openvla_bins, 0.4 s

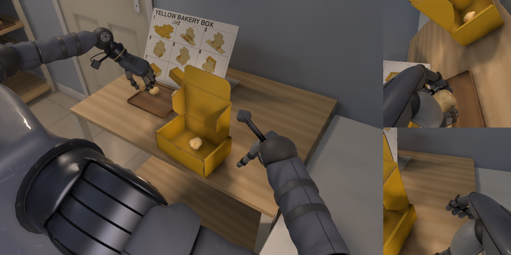R 164 70 802, -35 41 84, 69 -49 53, 84, tips 14 -2 124, 21 96 125, 4 96 125, -12 97 122, -27 97 106. L -187 -150 1116, 10 62 78, -95 -18 26, 27, tips 16 -27 124, 21 -69 125, 4 -70 124, -13 -67 122, -27 -68 109. Base. Camera 1500, -5 -75 -66

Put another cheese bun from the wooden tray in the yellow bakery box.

128 128 128 128 128 128 222 128 128 128 128 128 128 128 128 128 128 128 128 128 128 128 131 164 66 113 133 146 64 128 127 128 128 128 128 128 129 128 128 129 128 128 128 128 128 128 128
